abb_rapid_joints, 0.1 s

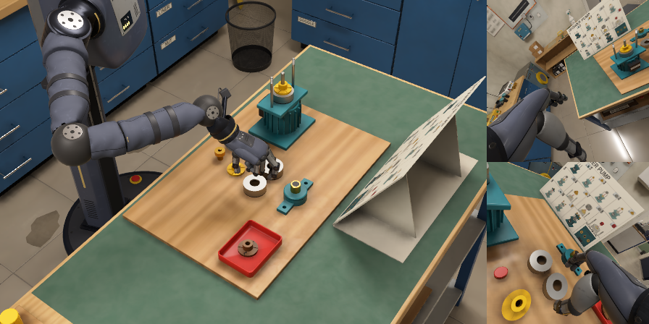R joints 64 63 -75 110 49 -60 49, 555 -278 77, 0 0 -100, 100 9 0, 69, tips 15 5 124, 24 89 126, 6 89 125, -10 40 66, -21 39 59. L joints 86 87 -49 130 93 -88 34, 392 328 331, 0 0 -100, -99 17 0, 96, tips 15 12 123, 21 -106 124, 4 -106 125, -13 -107 122, -28 -104 102. Torso joints 725. Base. Camera 908 -1399 1261, -23 68 -70, 96 29 -3
T_ROB_R: MoveAbsJ [64.2,63.0,-74.9,109.9,49.3,-59.5,49.0], vmax, fine, tool0;
T_ROB_R: g_MoveTo 69.4;
T_ROB_R: Set_thumb [14.7,4.6,124.3];
T_ROB_R: Set_index [23.8,89.0,125.8];
T_ROB_R: Set_middle [6.3,89.0,125.5];
T_ROB_R: Set_ring [-10.0,40.1,65.9];
T_ROB_R: Set_little [-21.1,39.4,59.1];
T_ROB_L: MoveAbsJ [85.7,87.2,-48.8,130.2,93.3,-87.7,34.3], vmax, fine, tool0;
T_ROB_L: g_MoveTo 96.0;
T_ROB_L: Set_thumb [15.1,12.0,123.1];
T_ROB_L: Set_index [21.1,-105.7,124.2];
T_ROB_L: Set_middle [4.0,-106.2,125.3];
T_ROB_L: Set_ring [-12.5,-106.9,121.5];
T_ROB_L: Set_little [-28.1,-104.4,102.2];
Set_torso [724.5];
Set_base [0.0,0.0,0.0];

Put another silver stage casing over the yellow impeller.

T_ROB_R: MoveAbsJ [63.3,62.8,-75.1,109.5,48.4,-58.8,49.3], vmax, fine, tool0;
T_ROB_R: g_MoveTo 69.1;
T_ROB_R: Set_thumb [14.8,4.7,124.4];
T_ROB_R: Set_index [23.7,88.3,125.4];
T_ROB_R: Set_middle [6.3,89.1,125.5];
T_ROB_R: Set_ring [-10.1,40.2,65.5];
T_ROB_R: Set_little [-20.8,39.4,59.2];
